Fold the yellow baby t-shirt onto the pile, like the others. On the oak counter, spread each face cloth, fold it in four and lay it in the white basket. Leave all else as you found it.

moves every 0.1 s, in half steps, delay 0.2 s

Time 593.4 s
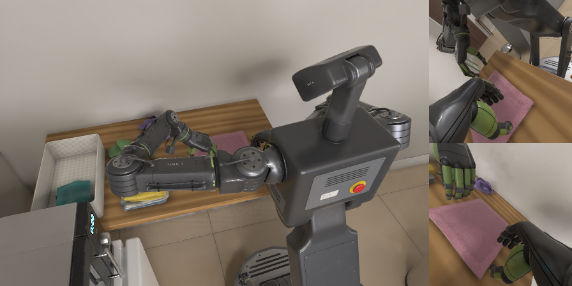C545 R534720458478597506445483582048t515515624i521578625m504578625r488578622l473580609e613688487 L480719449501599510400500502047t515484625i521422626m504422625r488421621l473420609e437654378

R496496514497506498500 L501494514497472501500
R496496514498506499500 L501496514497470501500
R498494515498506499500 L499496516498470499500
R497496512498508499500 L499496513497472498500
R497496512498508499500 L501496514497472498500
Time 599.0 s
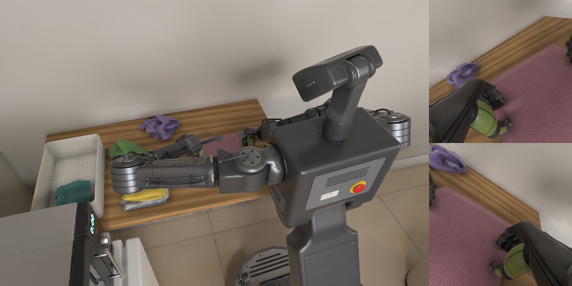C545 R524735479483599500476496597033t515521625i521569625m504569626r488567622l473573609e610694484 L477736468514599507523503403031t515478624i521434625m504430625r488430621l473427609e437658382

Rt499507500i500494500m500495500r500494499l500495500 Lt500495500i500505500m500504500r500505500l500505500
Ri500494500m500495500r500494499l500495500 Lt500495500m500504500r500505500l500505500
Rt500505500i500494500m500495500r500494500l500495500 Lt499495500i500505500m500504500r500505500l500506500
Rt500507499i500494500m500495500l500494500 Lt499495500i500505500m500504500r500505500l500506500
Rt500507499i500494500m500495500r500495500l500494500 Lt499494500i500505500m500504500r500505500l500506500
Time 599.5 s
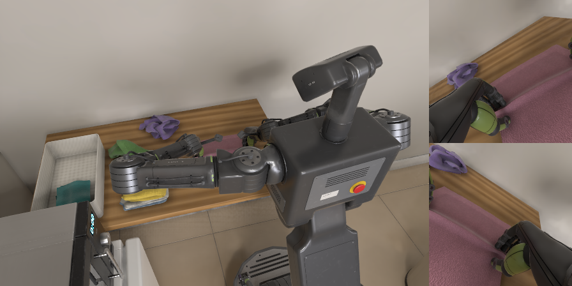C545 R524735479483599500476496597017t515529625i521560626m504562625r488558621l472566610e610694484 L477736468514599507523503403020t516473625i521440625m504437625r488438622l472434610e437658382

Rt500507500i500494500m500495500r500494500l500494500 Lt500494500i500505500m500504501r500505500l500506500
Rt500506500i500493499m500495500r500495500l500494500 Lt500494500i500506500m500504501r500505500l500506500
Rt500503499i500492498m500494499r500494500l500494500 Lt500493499i500506499m500505500r500505500l500506500
Rt500505498m500499499r500497500l500493500 Lt500492499i500507498m500506499r500505500l500506500
Rt501513496i499493497m500497498 Lt500496499m500507499r500505500l500506500
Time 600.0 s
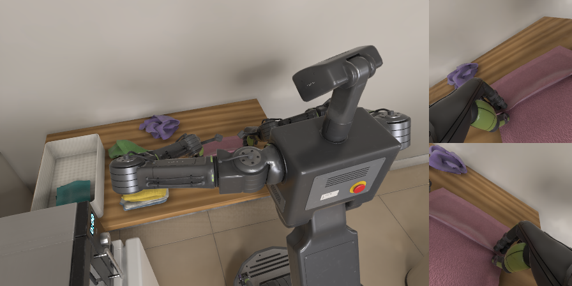C545 R524735480483599501476495597008t515533626i521554626m504557626r488550622l472556610e610694484 L477736468514599507523504403009t515468625i521447626m504442626r488445622l472444610e437658382

Rt501521494i499490496m500496498 Lr500505500
Rt502526491i499487495m501494498 Lt500490498i500503499m500502499
Lt501482495i499507498m500503498
Lt502475492i499511496m500506497
Rm500495498 Lt502475491i499513495m500507497
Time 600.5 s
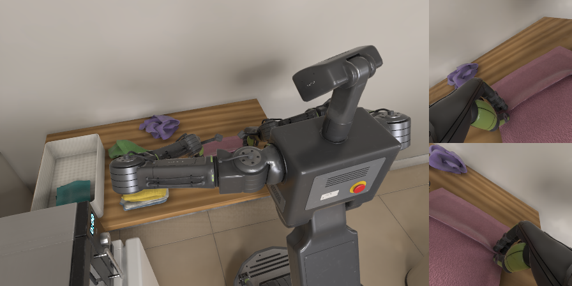C545 R524735479483599500476496597002t514537625i522553626m504555625r488548622l472550610e610694484 L477736469514599507523504403005t516468625i521450626m504445626r488452622l472451610e437658382

Rl501499500
L502504497t501474491m501507497
hold
Lm500507497
Li497513495
Lt500474490
Lm501508497
Lm501507497
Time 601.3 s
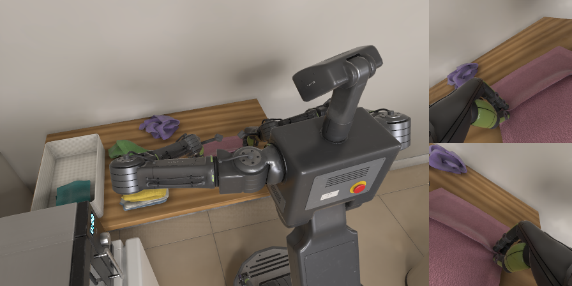C545 R524735480483599500476496597002t514537625i523553626m504555625r488548622l473549610e610694484 L477736469514599507523504403002t518465626i524450626m504446626r488453622l472451610e437658382

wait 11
R502488497 L502488497
R501474498e495482509 L502474497
R500464500 L503466499500498500500
R502462501500498500500 L503464499
R502462501 L504462498
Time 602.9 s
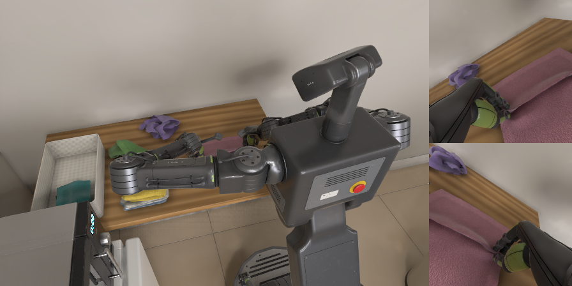C545 R524733479484599500476496597002t514537625i523553626m504555625r488548622l473549610e609692485 L477734468515599507523503403001t519465626i526450626m504447625r488453622l472451610e437658381

R502462501 L504464498
R501464503 L502466501500498500500
R500466504500498500500 L502466501
R500466507 L501466503
R500466507 L500464504
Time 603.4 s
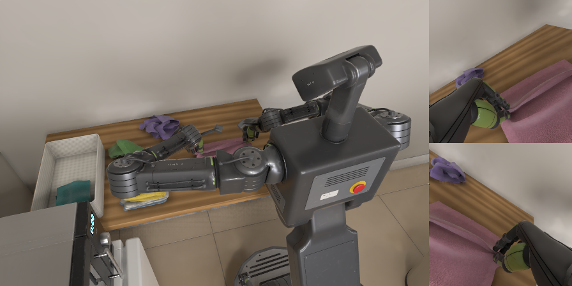C545 R524723480484599500475496597002t514537625i523553626m504555625r488548622l473549610e608688487 L477724469515599507525503403001t519465626i526450626m504447625r488453622l472451610e437656378

R498464511502498501500e495476509 L498464508502498501500
R496464514e495474509 L496464510
R495464516e496478507 L497466512
R494466517 L496466514
R495470520502498501500 L495468516502498501500
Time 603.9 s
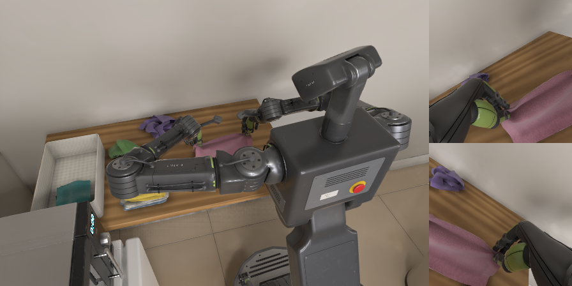C545 R523714483483599500473495596002t514537625i523553626m504555625r488548622l473549610e607682489 L476715470514599508526504404001t519465626i526450626m504447625r488453622l472451610e437655377

R496472518 L496470518
R495476520 L497474517
R495478520502498501500 L496478518502498501500
R494480522 L493480519
R493482524502498501500 L493480519502498501500
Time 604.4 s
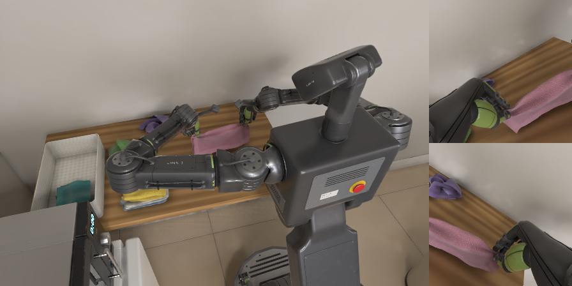C545 R520706489483599500472495596002t515537625i523553626m504555625r488548622l473549610e607678490 L474707475514599509527505404001t519465626i526450626m504448625r488453622l472451610e437652380

R492484525503498502500 L494482522e502486520
R492484528 L493484526504498500500e502484520
R491486530502498501500 L492484528e503488523
R491486530502498501500 L491486530502498501500e501492524
R490490531502498501500 L490488531502498501500
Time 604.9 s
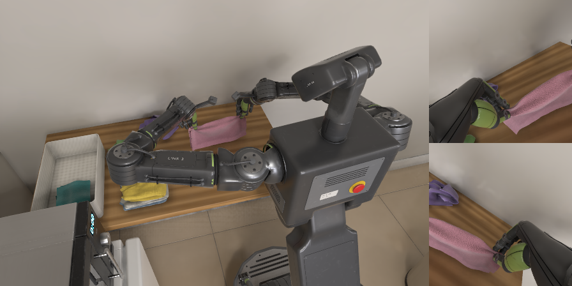C545 R518702496482598502471493595002t515537625i523553626m504555625r488548622l473549610e606675491 L471703482513599511529507404001t519465626i526450626m504448625r488453622l472451610e437649384

R491492530503498502500 L489490529502498501500
R496494518 L495494516502498501500
L502496504
R504496498 L504496498502500501500
hold
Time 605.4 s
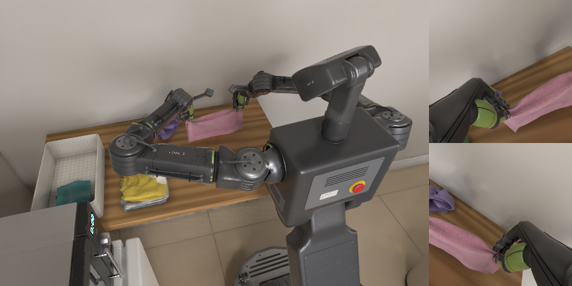C545 R514700504482598503469491595002t515537624i523553626m504555625r488548622l473549610e606673491 L468701490513598512530508405001t519465626i526450626m504448625r488453622l472451610e438648390

hold
hold
hold
hold
hold
